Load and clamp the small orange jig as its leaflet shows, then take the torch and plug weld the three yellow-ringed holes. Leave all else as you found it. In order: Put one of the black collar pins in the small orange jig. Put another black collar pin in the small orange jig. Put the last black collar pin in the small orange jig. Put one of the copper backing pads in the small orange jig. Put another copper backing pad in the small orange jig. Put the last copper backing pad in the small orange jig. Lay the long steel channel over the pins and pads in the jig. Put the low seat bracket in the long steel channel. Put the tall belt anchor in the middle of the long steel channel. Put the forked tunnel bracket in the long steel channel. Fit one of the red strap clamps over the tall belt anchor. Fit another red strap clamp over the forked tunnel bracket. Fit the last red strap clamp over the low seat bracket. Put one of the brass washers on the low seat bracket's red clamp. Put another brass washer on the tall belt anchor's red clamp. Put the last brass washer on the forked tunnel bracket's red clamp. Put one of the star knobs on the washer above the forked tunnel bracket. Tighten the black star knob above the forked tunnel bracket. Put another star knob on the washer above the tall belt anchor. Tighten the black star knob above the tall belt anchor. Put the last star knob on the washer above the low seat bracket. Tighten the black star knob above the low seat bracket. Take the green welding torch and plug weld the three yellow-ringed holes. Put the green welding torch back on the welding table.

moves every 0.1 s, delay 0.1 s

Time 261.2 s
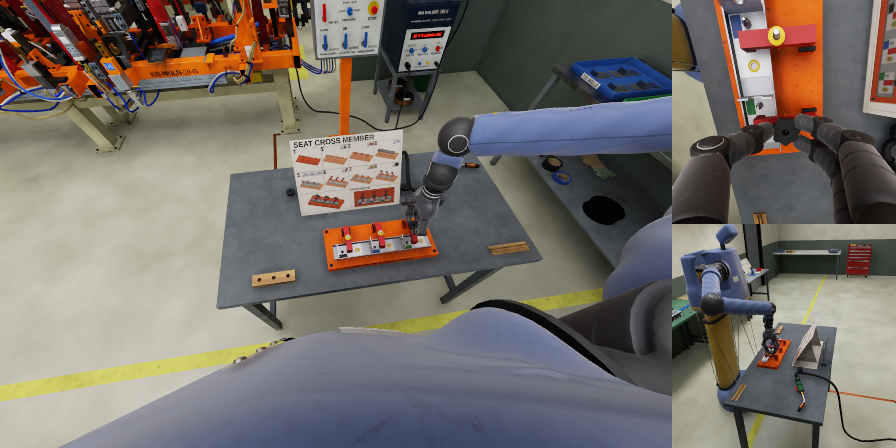C558 R571684364500600500501500600024t500476676i515522677m485523677e665558334 E492558

R499500499500498500500t500509497i500493498m500493498
R499499499500496500500t500499500i500501500m500500501
R499499499500490500500t500498500i500501500m500501500
R500499499500482500500t500497500i500503500m500503500
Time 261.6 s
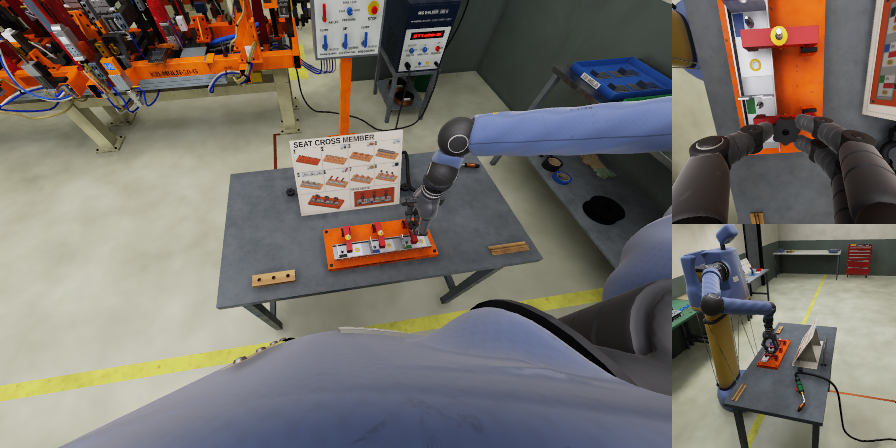C558 R571684364500600500496500600027t500474676i515524677m485524678e665558334 E492558

R500499499500469500500t500497500i500503500m500504500
R500499499500457500500t500497500i500503500m500504500e501497499
R500499500500451500500m500502500
R500498501501450500500t500498500i500502500m500501500
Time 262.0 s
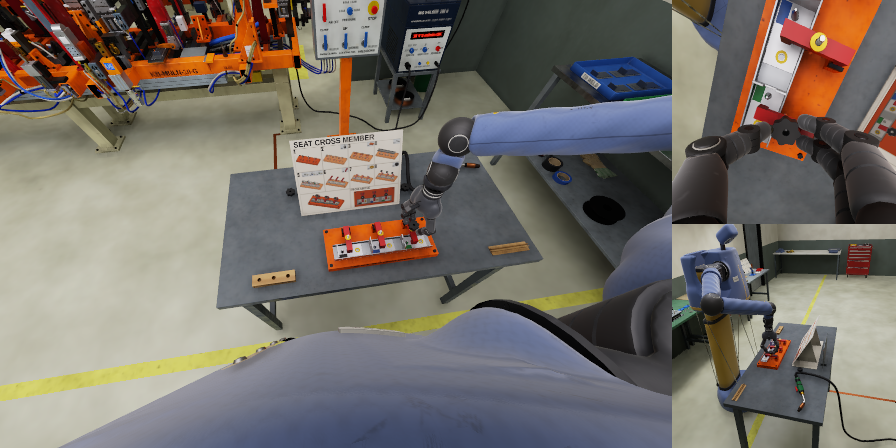C558 R571684364500600499449500586034t500471677i515527678m485528678e665557334 E492558

R500499500501450500500m500501500e503495498
R500499500500451500500
R499498500500451500500i500501500
R499498500500450500500e501498499
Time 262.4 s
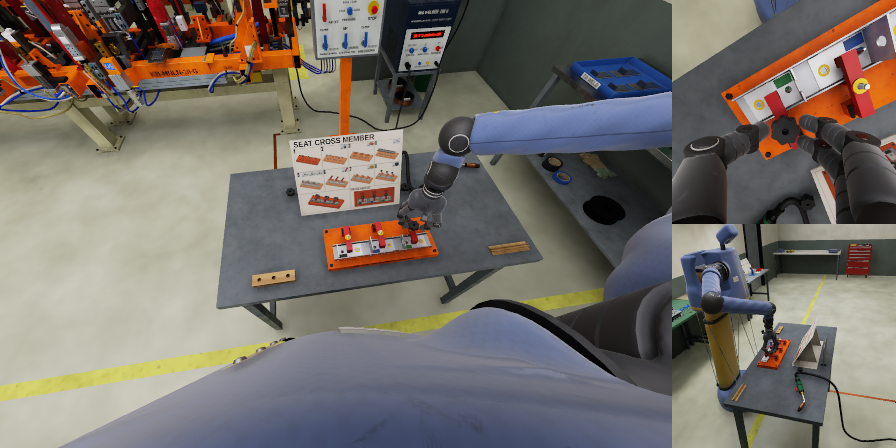C558 R571684365500600500405500531036t500469677i515528678m485529678e665555335 E492558

R499499500501450500500
R499499501501450500500e500496500
R499499500500450500500
R498498500500451500500
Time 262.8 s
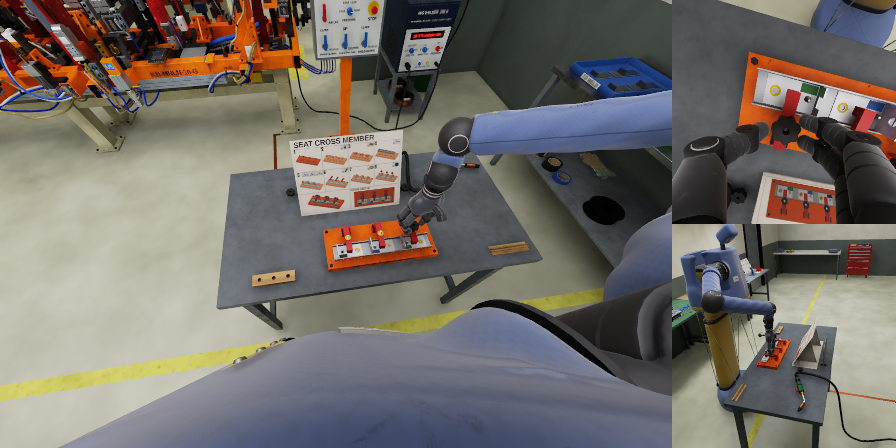C558 R571684366500600500409500459037t500469677i515529678m485529678e664555335 E492558

R497499499500451500500e499496502
R497498499501450500500
R498498499501450500500
R498498499500450500500e501497500
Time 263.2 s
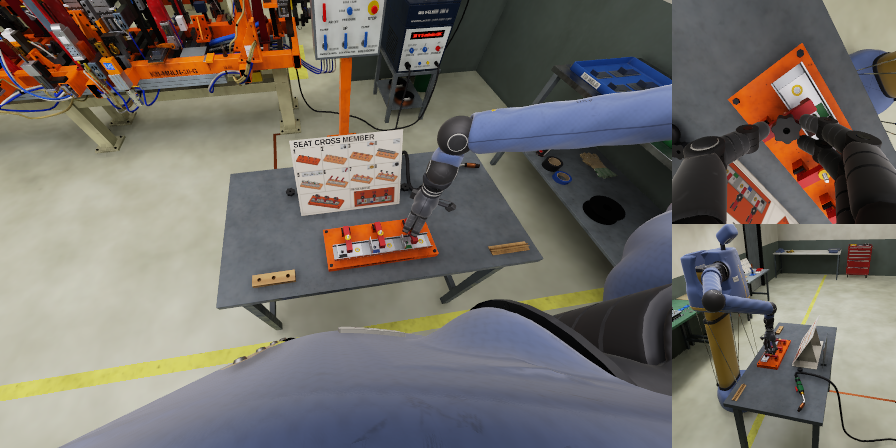C558 R571684366500600500459500409037t500469677i515529678m485529678e663553337 E492558

R498499499500451500500
R497499499500451500500
R498499497500450500500e500498500
R498498498501450500500
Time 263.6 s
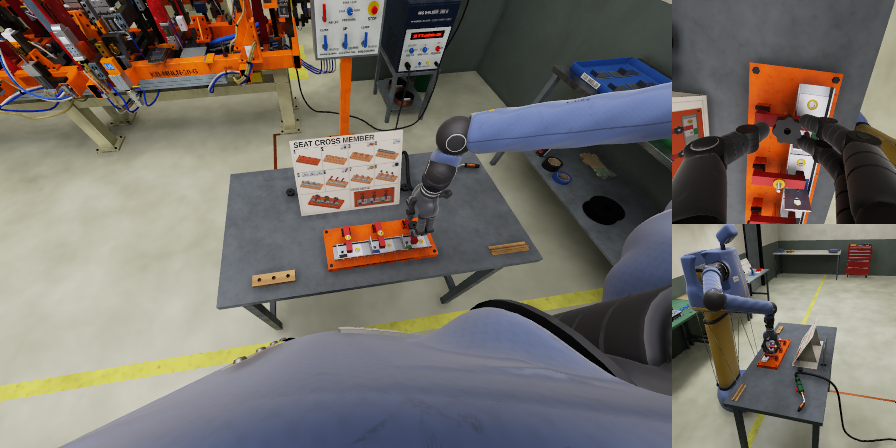C558 R570684366500600499529499404037t500469677i515529678m485529678e662552338 E492558

R498498498501451500500e502495500
R499499498500450500500
R499499498500450500500
R499499497500450500500e501496500
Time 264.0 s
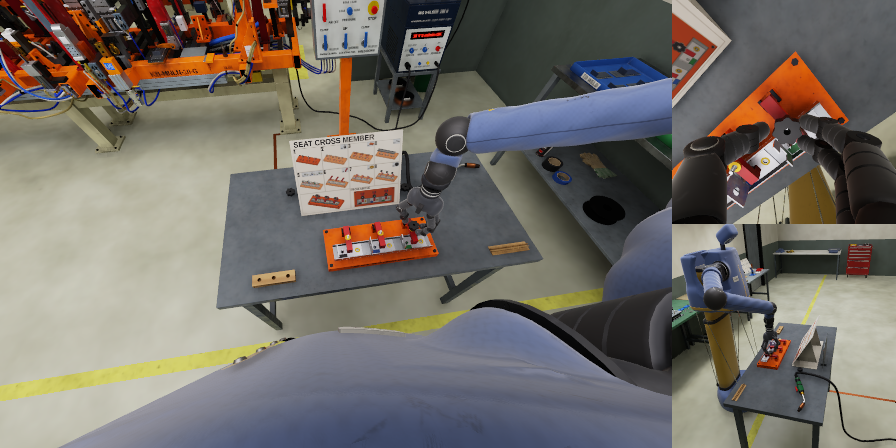C558 R570684365500600500586500448037t500469677i515529678m485529678e662550339 E492558

R499498497500451500500
R499498498500451500500
R500499498500450501500e503497497
R500499497500450501500
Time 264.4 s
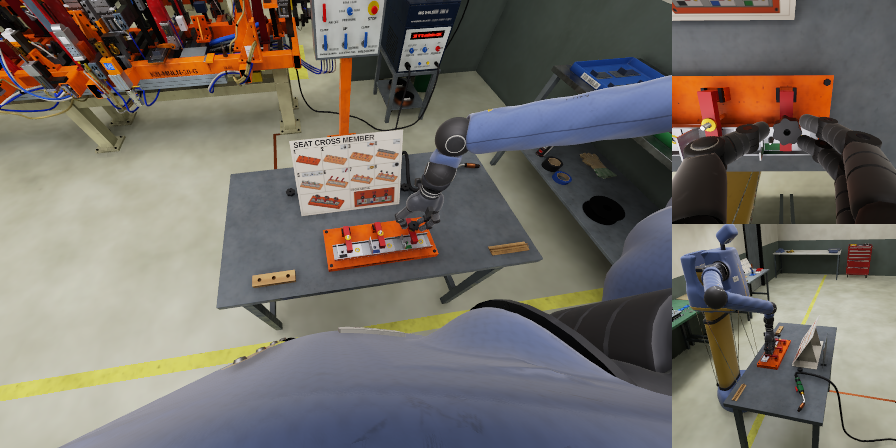C558 R570684365500600499599500517037t500469677i515529678m485529678e661549339 E492558

R500498498501450500500
R500498498501455500500e501496499
R500498498500473500500
R499498499500490500500
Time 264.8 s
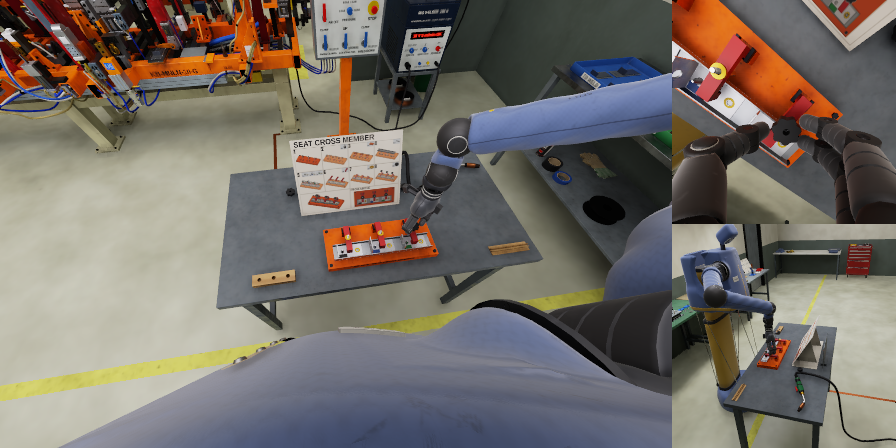C558 R570684364500600500566500575037t500469677i515529678m485529678e661547339 E492558

hold
hold
R499499498500501500500t500505500i500496500m500495500
R499499498500502500500
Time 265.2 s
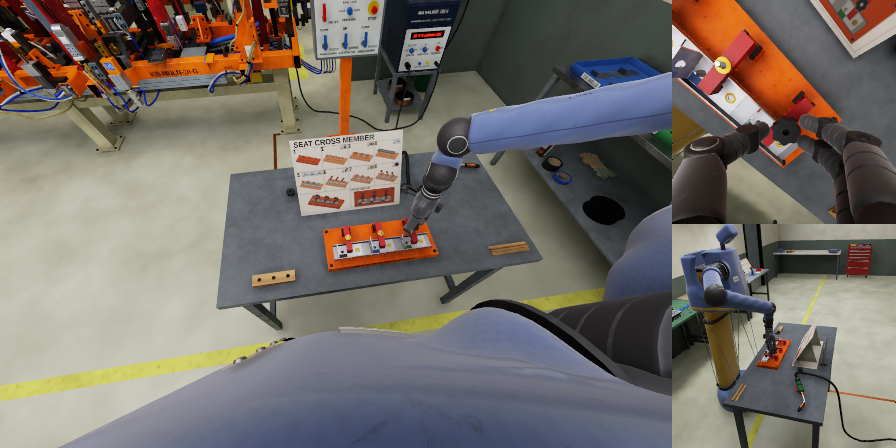C558 R570684364500600500564500577037t500469677i515529678m485529678e661546339 E492558

R499499499500505500500t500505500
R499498499500508500500t500505500i500501500m500499500
R499498499500514500500t500501500i500501500
R498499499500521500500t500507497i500495498m500494498
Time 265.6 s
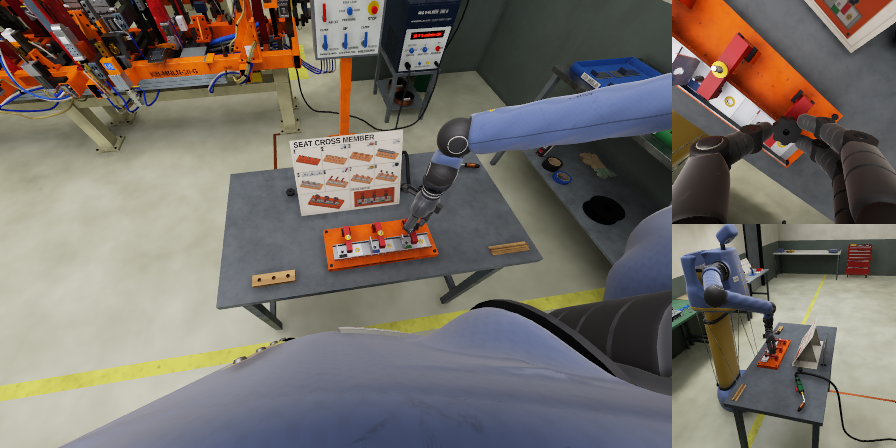C558 R570684364499600500570501571029t500475677i515527678m485526678e661546339 E492558

R498499500500533500500t500514494i500488497m500488496
R498498500500544499500t500519492i500484495m500483494
R498498500500549499500
R498498500500549500500t500518493i500486496e502501498
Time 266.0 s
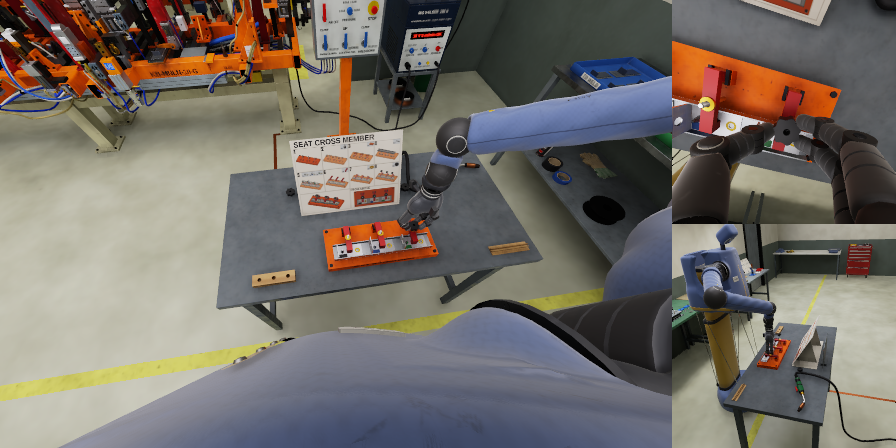C558 R570684364500600500596500526024t500477676i515525677m485524677e661549339 E492558

R499498500500549500500
R499498500500549500500
R499498500500549500500e504504496
R499498500500549500500
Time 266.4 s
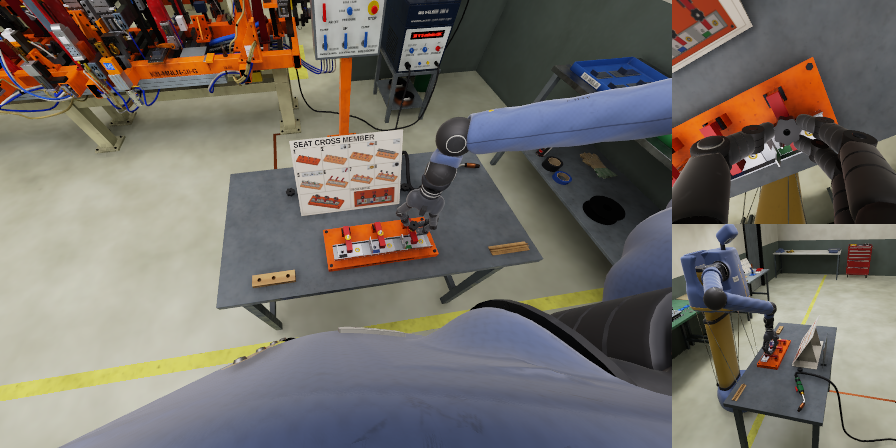C558 R570684365500600500590500457024t500477675i515524677m485524677e662550338 E492558

R499498500500549500500
R499498500500550500500e503504496
R499498500500550500500
R499498500500549500500
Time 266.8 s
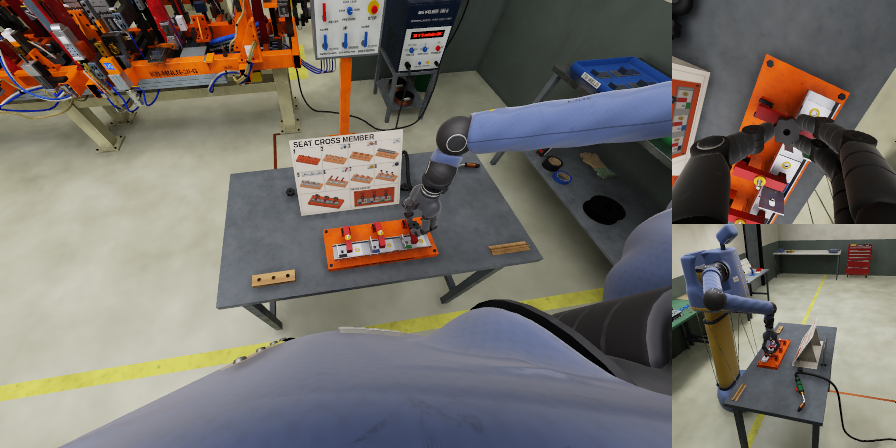C558 R570685366500600500539500408024t500477675i515525677m485524677e662551338 E492558

R499498499500549500500e504502496
R500498499500549500500
R499498499500549500500
R499498499500549500500
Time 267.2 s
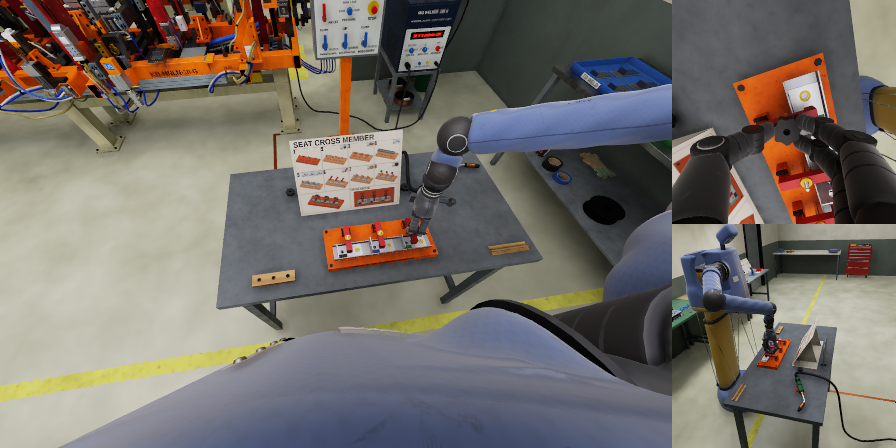C558 R571684366500600500469500405024t500477675i515524677m485524677e663552337 E492558

R499498499500549500500e504502496
R499498499500550500500
R499498498500550500500
R498498498500549500500e502505496
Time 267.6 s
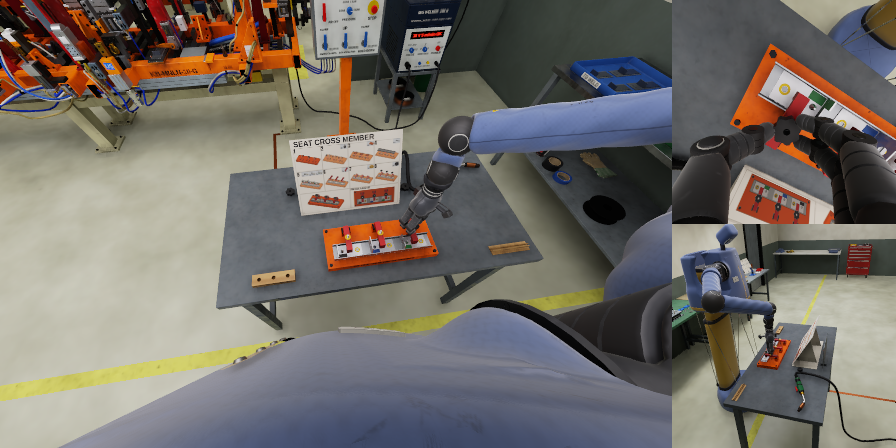C558 R571684366500600500414500449024t500477676i515524677m485524677e664553336 E492558

R498498498500549500500
R498498499500549500500
R498498498500549500500e503504496
R498498498500549500500
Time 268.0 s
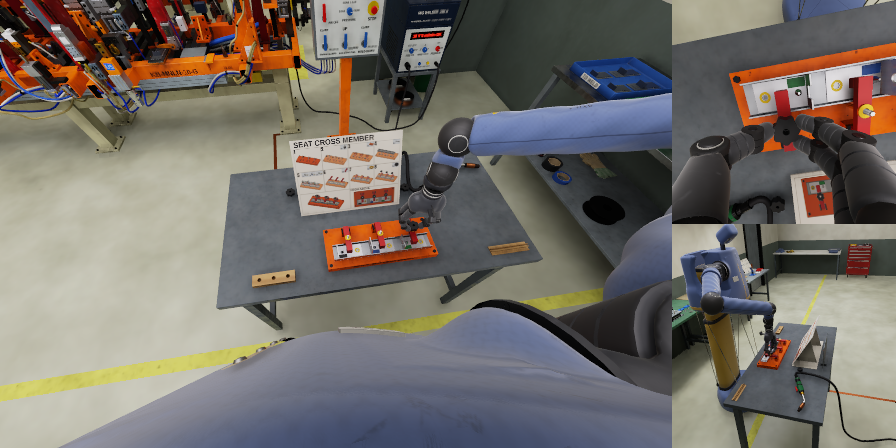C558 R571685365500600500401500517024t500477676i515524677m485523677e664556335 E492558

R498498499500550500500e502502497
R498498499500550500500
R498498499500549500500
R497498499500549500500e504503496
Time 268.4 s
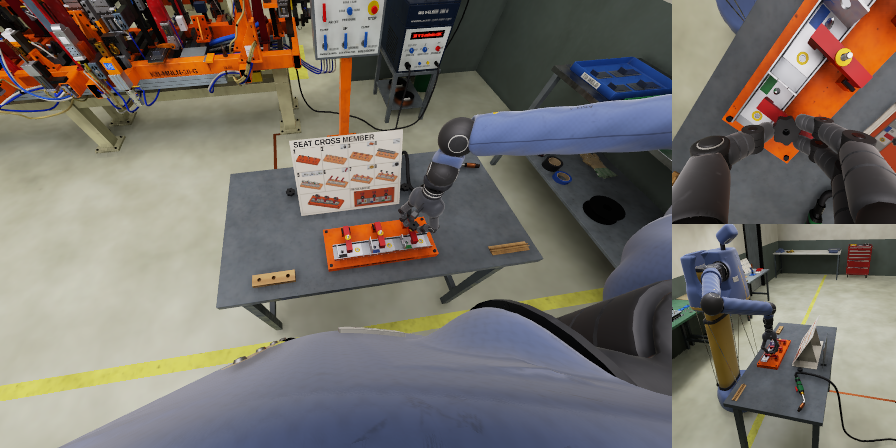C558 R571684364500600500437500578024t500477676i515524677m485523677e665557335 E492558

R497498499500549500500
R497498499500545500500
R498498499500528500500
Re502498498
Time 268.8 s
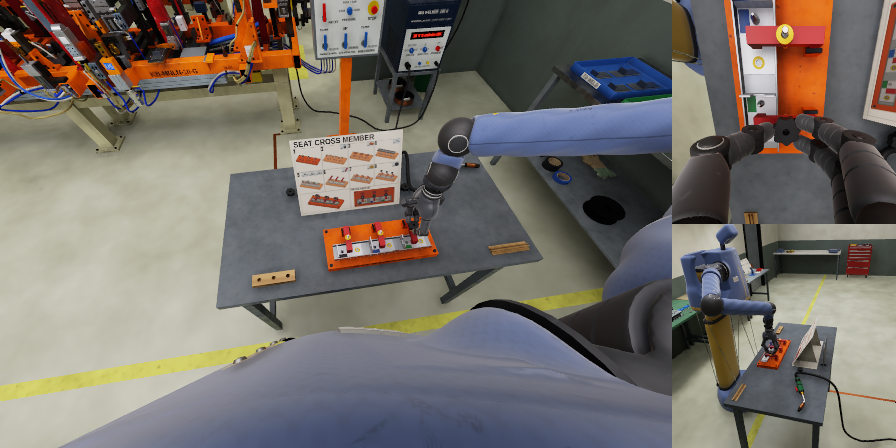C558 R571684364500600499498501600024t500477676i515524677m485523677e665558334 E492558

hold
hold
R498498499501498500500t500513495i500491497m500490497
R499498499501495500500t500504499i500497499m500497499
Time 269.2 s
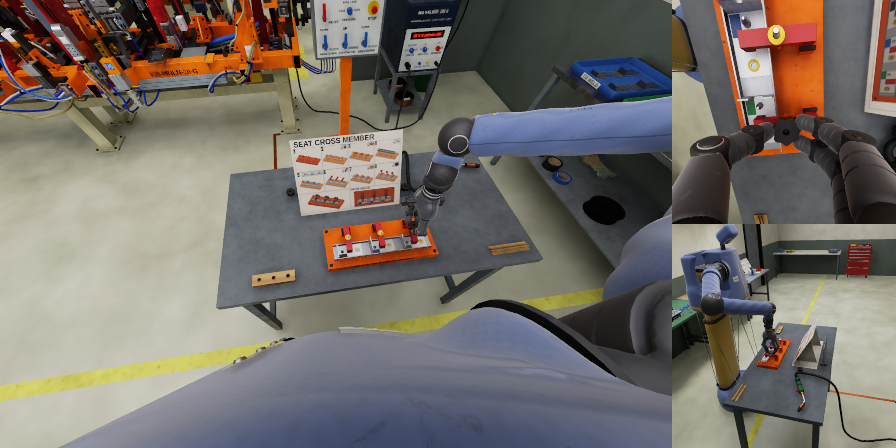C558 R571684364500600499501501600024t500477676i515524677m485523677e665558334 E492558

R499498499500489500500t500499500i500501500m500501500
R499498500500482500500t500498500i500502500m500502500
R499499500500469500500t500497500i500503500m500503500
R500499500500457500500t500497500i500503500m500503500e501497499
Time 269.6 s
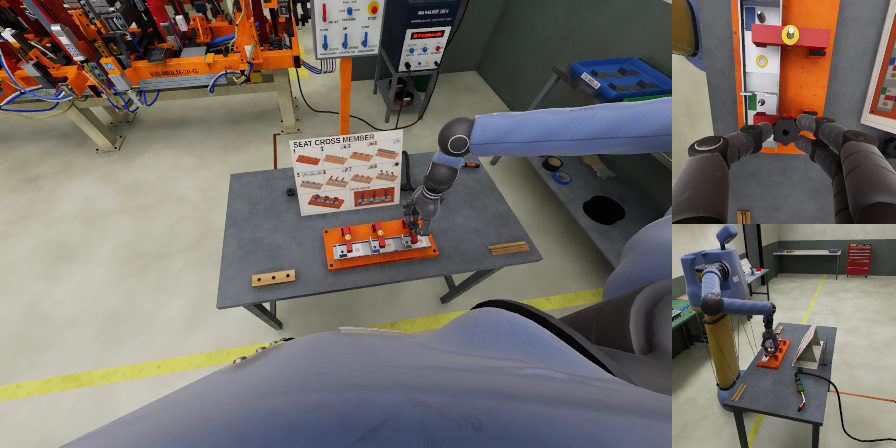C558 R571684364499600500481500598029t500474676i515526677m485525678e665558334 E492558

R500499500501451500500i500502500m500503500
R500498500501450500500
R500498499500450500500t500499500e501497499
R500498500500450500500
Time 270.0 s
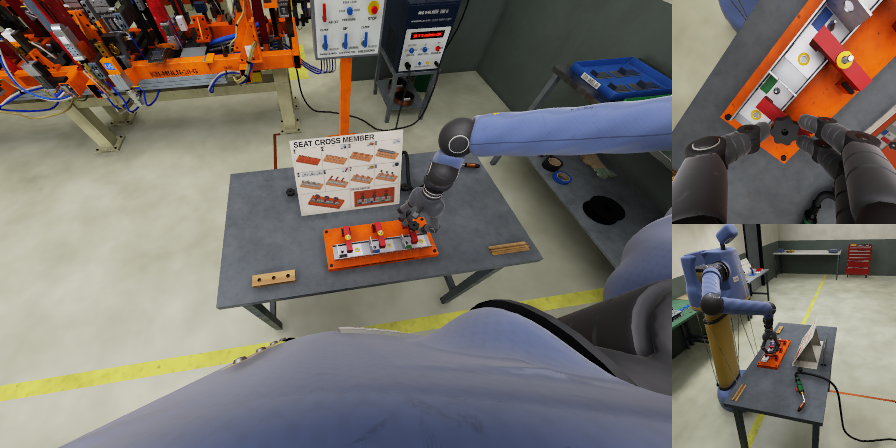C558 R571684365500600500422500562034t500471676i515528677m485528678e665557334 E492558

R500499501501451500500t500499500i500501500e499496500
R499499500501451500500t500499500m500501500
R499498500500450500500t500499500
R499498500500450500500t500499500e500497500
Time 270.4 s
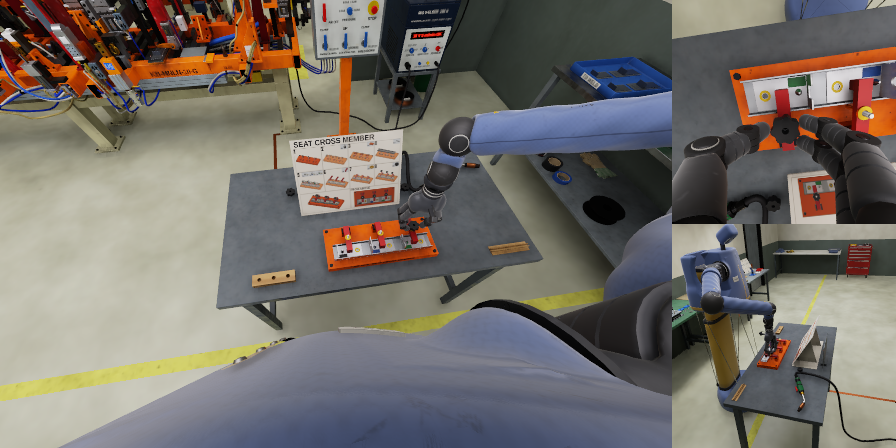C558 R571684365499600500400499495036t500470676i515529678m485529678e665555335 E492558

R498499500501450500500
R498499500501450500500
R498499499500450500500e498496502
R498498499500450500500
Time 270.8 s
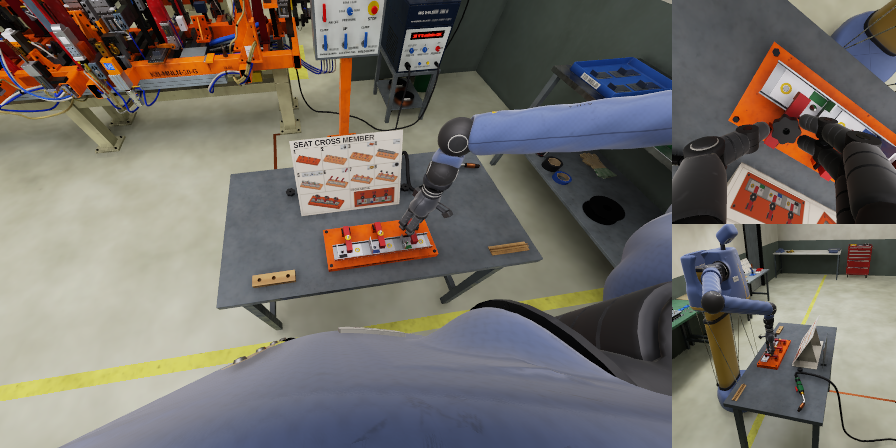C558 R571685366500600500429500430037t500469676i515529678m485529678e664555336 E492558

R497498499501451500500
R497498499501450500500e499496501
R498498499500450500500
R498498499500450500500
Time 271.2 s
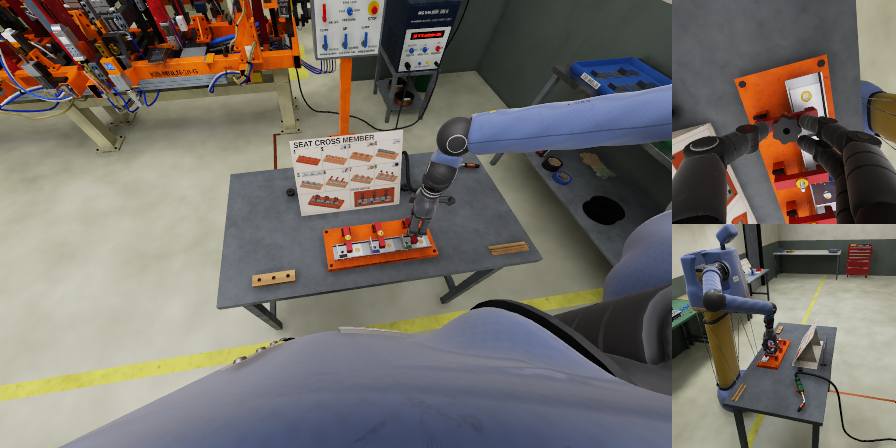C558 R570685366500600500494500400037t500469676i515529678m485529678e663553337 E492558

R498499497500451500500
R498499497501451500500e501496500
R498499498501450500500
R498498499500450500500
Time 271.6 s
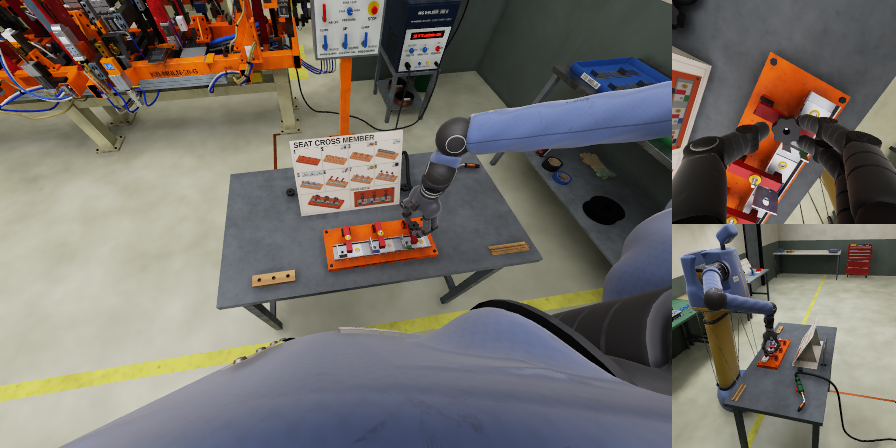C558 R570684365500600500561500421037t500469676i515529678m485529678e662551338 E492558

R499498498500450500500e500496499
R499499497500450500500
R499498497500451500500
R500499497500451500500e502498499
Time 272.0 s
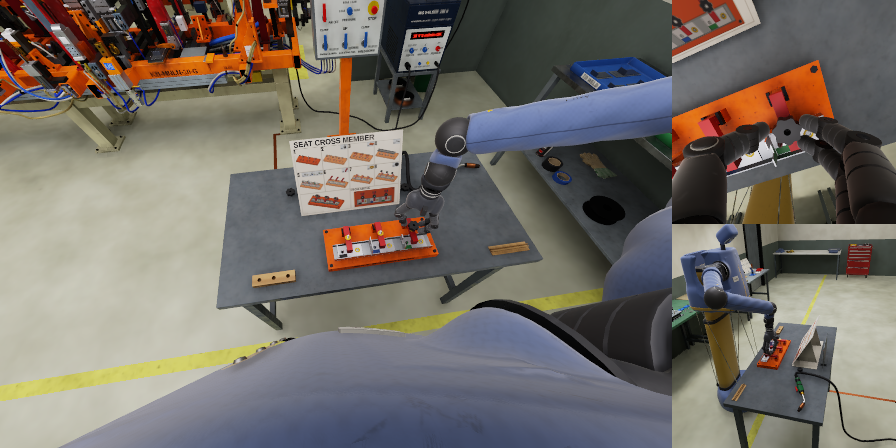C558 R570685365500600500598500482037t500469676i515529678m485529678e661549339 E492558

R500498498501450500500
R500498498500450501500e502496499
R500498498500451500500
R500499498500455500500
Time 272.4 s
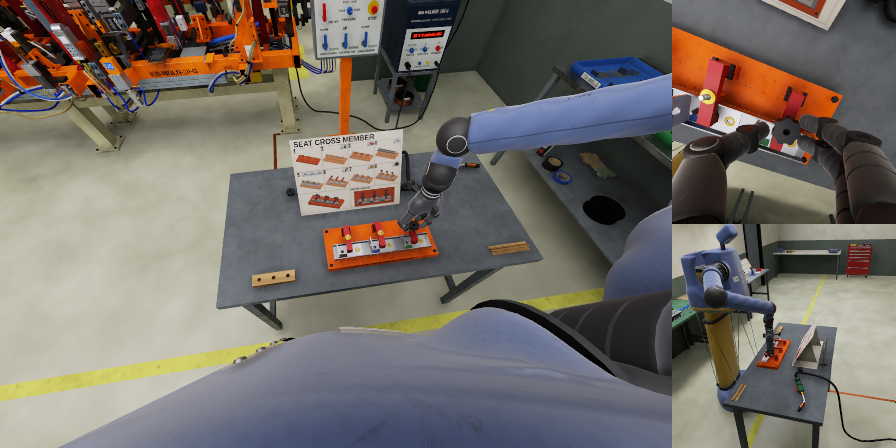C558 R570684364500600499586500552037t500469676i515529678m485529678e661547339 E492558

R499499498500472500500
hold
R499498499
hold
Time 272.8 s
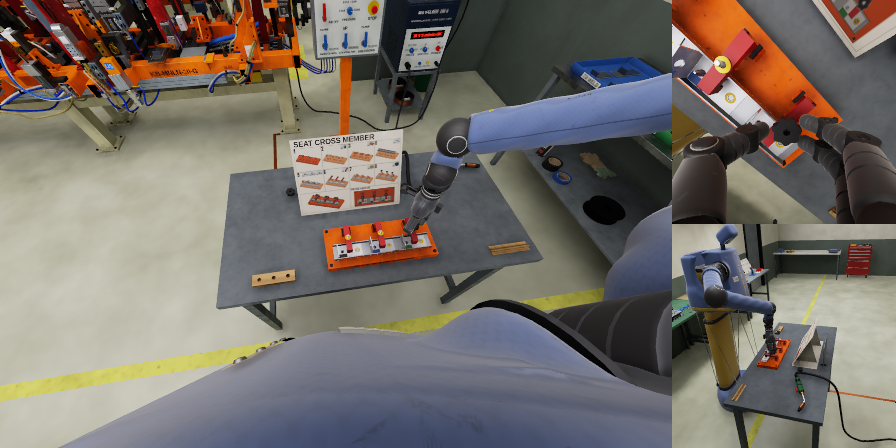C558 R570684364500600500564500577037t500469676i515529678m485529678e661547339 E492558

Rt500505500i500496500m500496500
R499499499500501500500e501499499
R499499499500502500500m500496500e501499499
R499498499500505500500t500504500i500500501m500496500e501499499
R499499499500508500500t500501500m500500501
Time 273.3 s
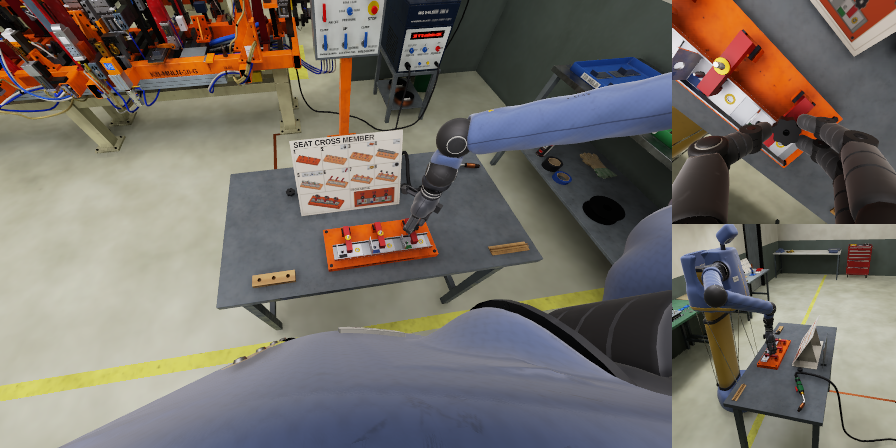C558 R570684364500600499566501575030t500474676i515526678m485526678e661547340 E492558

R499499499500514500500t500508497i500494498m500494498
R499499499500523500500t500515494i500488496m500488496
R498499499500535500500t500519492i500485494m500484494
R498498500500544499500t500517494i500487496m500487496
